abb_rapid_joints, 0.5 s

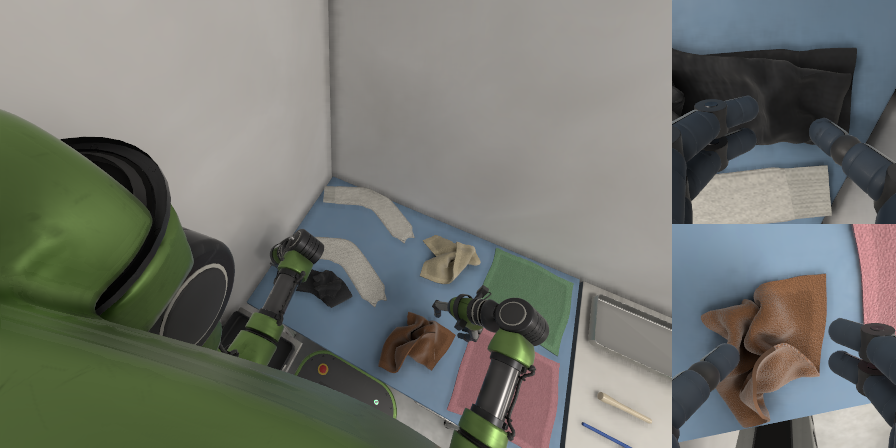R joints 2 -13 113 40 -92 103, 389 -160 933, 0 0 -100, -17 -98 0, 58, tips 0 -38 145, 12 37 146, -12 37 146. L joints 8 -18 105 -40 -89 -86, 322 325 860, 0 0 -100, -19 98 0, 33, tips 0 25 145, 12 -25 147, -12 -25 147. Torso joints 767. Base. Head 29 60. Camera 90 33 1757, 44 24 -86, 48 -88 0
T_ROB_R: MoveAbsJ [1.7,-13.1,112.8,39.5,-92.2,102.6], vmax, fine, tool0;
T_ROB_R: g_MoveTo 57.6;
T_ROB_R: Set_thumb [0.0,-38.1,145.4];
T_ROB_R: Set_index [11.5,36.6,146.4];
T_ROB_R: Set_middle [-11.5,36.6,146.2];
T_ROB_L: MoveAbsJ [7.9,-18.3,104.9,-39.8,-89.3,-85.5], vmax, fine, tool0;
T_ROB_L: g_MoveTo 33.1;
T_ROB_L: Set_thumb [0.0,25.3,145.1];
T_ROB_L: Set_index [11.5,-24.6,146.5];
T_ROB_L: Set_middle [-11.5,-25.2,146.6];
Set_torso [767.4];
Set_base [0.0,0.0,0.0];
Set_head [28.7,59.7];

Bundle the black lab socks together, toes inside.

T_ROB_R: g_MoveTo 58.4;
T_ROB_R: Set_thumb [0.0,-38.4,145.4];
T_ROB_R: Set_index [11.5,37.3,146.3];
T_ROB_R: Set_middle [-11.5,37.4,146.1];
T_ROB_L: MoveAbsJ [10.6,-17.4,98.2,-40.3,-83.7,-83.0], vmax, fine, tool0;
T_ROB_L: g_MoveTo 35.7;
T_ROB_L: Set_thumb [0.0,26.9,145.5];
T_ROB_L: Set_index [11.5,-25.8,146.8];
T_ROB_L: Set_middle [-11.5,-26.4,146.8];
Set_base [0.1,0.0,0.0];
